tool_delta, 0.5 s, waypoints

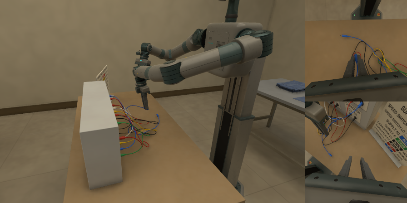R -105 402 1359, -23 94 -27, -75 1 66, 34. L -40 521 1112, 15 99 8, 44 0 -90, 12. Base. Camera 646, 0 40 92, 100 -1 0

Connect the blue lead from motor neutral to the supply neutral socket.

R500500500 L500503457514506426488
